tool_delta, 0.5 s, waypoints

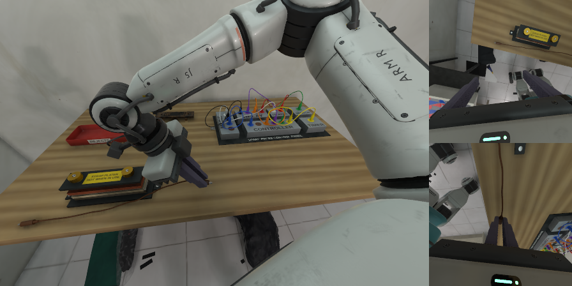R -34 345 239, 43 89 11, 4 -14 99, 12. L -449 153 60, 0 100 0, 88 0 48, 128. Base. Head -29 42. Camera 439, 0 66 75, 100 0 0

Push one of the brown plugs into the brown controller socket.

R381581568494541550488 L500500500500500500500
